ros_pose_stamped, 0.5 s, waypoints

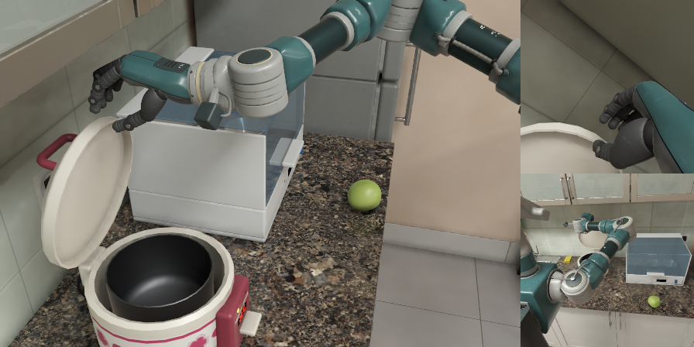R 720 -22 1348, 71 2 -70, 70 -1 71, 23, tips 15 28 125, 21 66 125, 4 66 125, -13 66 121, -27 69 109. Camera 337 584 1687, 22 -81 -54, -97 -26 0
pose: {position: {x: 0.7199, y: -0.0223, z: 1.3476}, orientation: {x: 0.653, y: 0.652, z: 0.279, w: 0.264}}
gripper: {position: 0.0229}
thumb: {thumb_x: 0.0146, thumb_y: 0.0280, thumb_z: 0.1246}
index: {index_x: 0.0211, index_y: 0.0657, index_z: 0.1251}
middle: {middle_x: 0.0035, middle_y: 0.0661, middle_z: 0.1251}
ring: {ring_x: -0.0128, ring_y: 0.0663, ring_z: 0.1211}
little: {little_x: -0.0272, little_y: 0.0688, little_z: 0.1092}

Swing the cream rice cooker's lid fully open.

pose: {position: {x: 0.7478, y: -0.0216, z: 1.2839}, orientation: {x: 0.653, y: 0.653, z: 0.270, w: 0.272}}
gripper: {position: 0.0228}
thumb: {thumb_x: 0.0148, thumb_y: 0.0285, thumb_z: 0.1244}
index: {index_x: 0.0211, index_y: 0.0655, index_z: 0.1251}
little: {little_x: -0.0271, little_y: 0.0689, little_z: 0.1091}
